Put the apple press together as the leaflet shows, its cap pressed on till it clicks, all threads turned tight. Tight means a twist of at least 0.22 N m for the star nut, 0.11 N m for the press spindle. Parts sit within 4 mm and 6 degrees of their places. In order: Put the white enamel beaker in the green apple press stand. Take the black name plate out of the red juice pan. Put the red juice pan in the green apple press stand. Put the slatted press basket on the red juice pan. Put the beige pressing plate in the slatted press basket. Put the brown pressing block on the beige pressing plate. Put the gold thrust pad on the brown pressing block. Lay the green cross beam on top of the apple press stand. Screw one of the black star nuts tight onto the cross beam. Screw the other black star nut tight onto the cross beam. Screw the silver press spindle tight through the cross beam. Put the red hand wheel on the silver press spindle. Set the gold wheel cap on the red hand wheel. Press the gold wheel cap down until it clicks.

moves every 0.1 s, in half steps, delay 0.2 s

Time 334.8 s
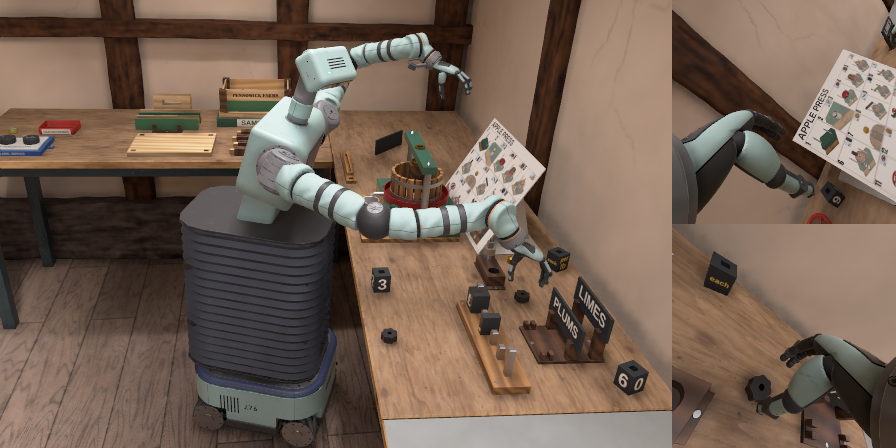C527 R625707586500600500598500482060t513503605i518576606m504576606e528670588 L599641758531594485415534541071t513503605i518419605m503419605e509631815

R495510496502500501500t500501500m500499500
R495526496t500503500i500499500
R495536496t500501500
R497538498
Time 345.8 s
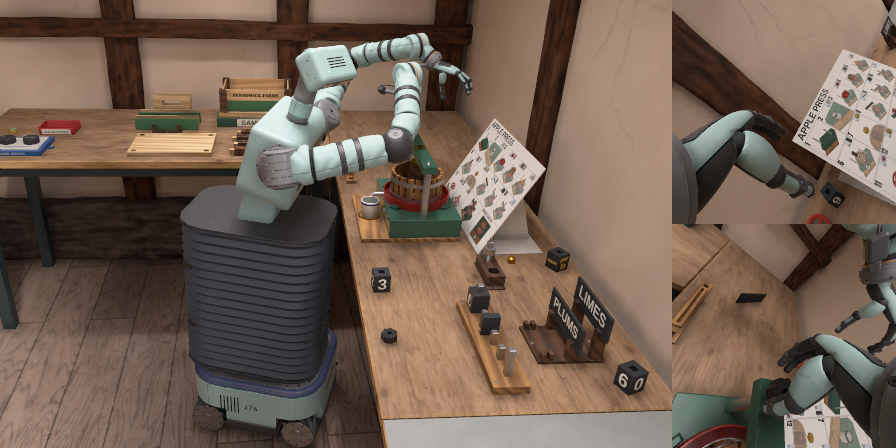C527 R559658730500600500542500591042t510510604i518565605m503565606e541643642 L599641758531594485415534541071t513503605i518419605m503419605e509631815

R568500496m499491499
R538500536i498493500
R478496553
R431494543m499500500
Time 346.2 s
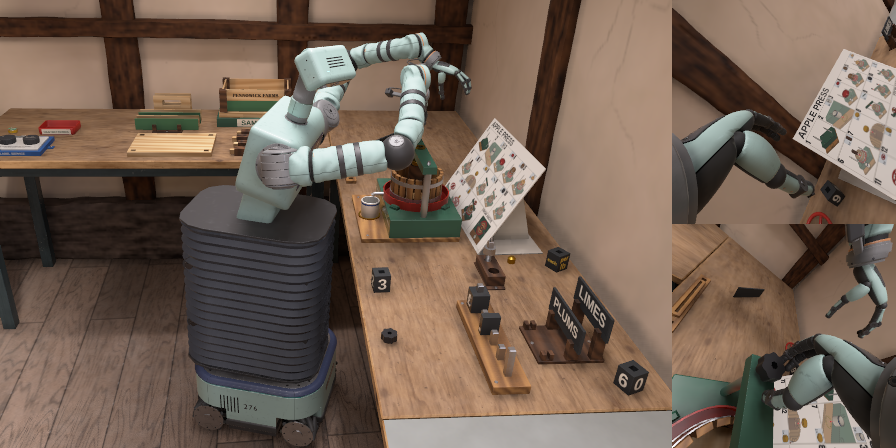C527 R569658725499600500542500591039t513514604i518566605m504565605e542645642 L599641758530594485415534541071t513503605i518419605m503419605e509632815

R427494501t507504500m500501500
R455496459t511511501
R516498445t504505500i500501500
R563498455t500501500
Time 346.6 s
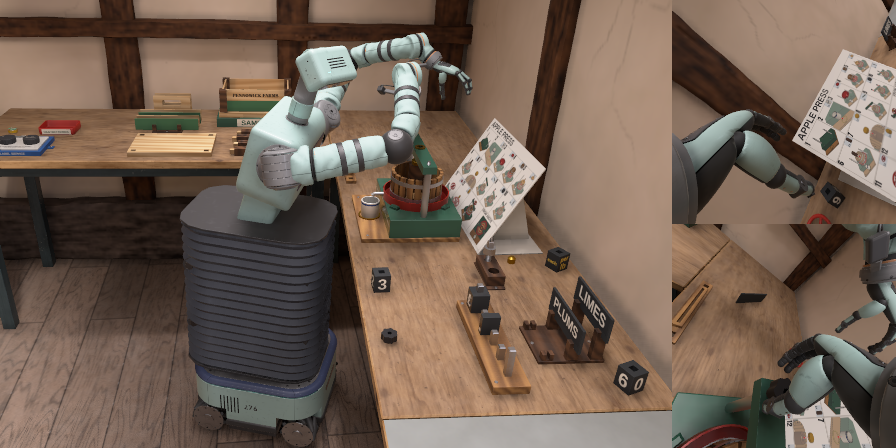C527 R558658729501600500542500591040t512512604i517564606m503565605e542644639 L599640759531594485415534541071t513503605i518419605m503419605e509631815

R567500497m499491499
R538500536i499493499
R479496552m500498500
R431494543i500499500
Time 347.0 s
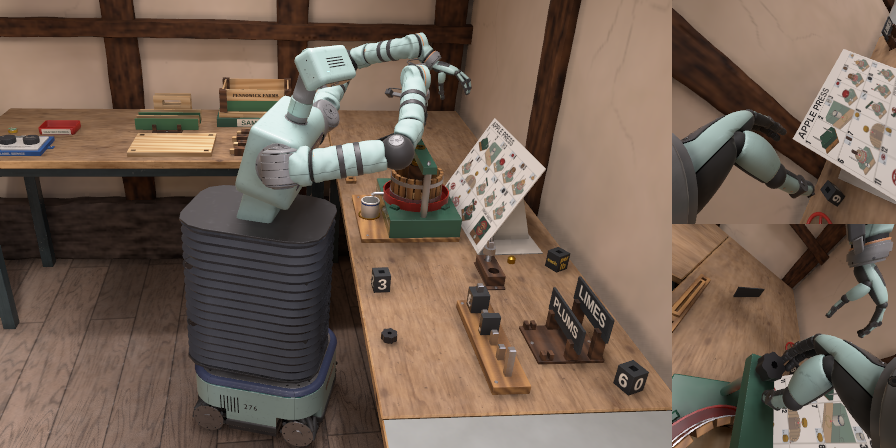C527 R568659724500600500542500591040t513514604i518567606m504566605e542645638 L599641759530594485415534541071t513503605i518419605m503419605e509632815

R427496501m500501500
R455496459t511512501e506510455
R515496444t504505500
R563498455t501501500
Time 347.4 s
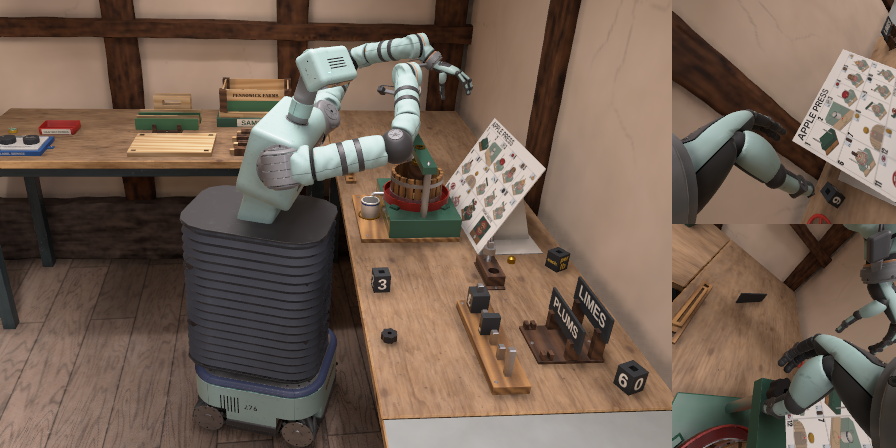C527 R558659729500600500542500591041t511511604i517565605m504565605e542644639 L599640759531594485415534541071t513503605i518419605m503419605e509631815

R567500497m499491499
R538500536i499492499m499494499
R481496553i500497500m499498500
R432494544i500499500
